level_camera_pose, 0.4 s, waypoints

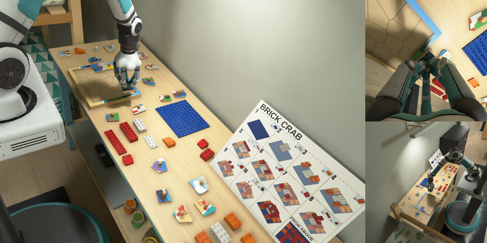R -117 687 951, 0 100 0, 40 0 -92, 8, tips 0 -10 146, 13 -4 146, 8 12 146, -7 9 146, -9 -2 148. Base. Camera 792, 11 67 74, 99 -16 0
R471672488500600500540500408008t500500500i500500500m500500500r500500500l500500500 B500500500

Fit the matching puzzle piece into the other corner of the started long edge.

R469672490499600500543500410000t500511493i486506491m492487491r508486490l513503492
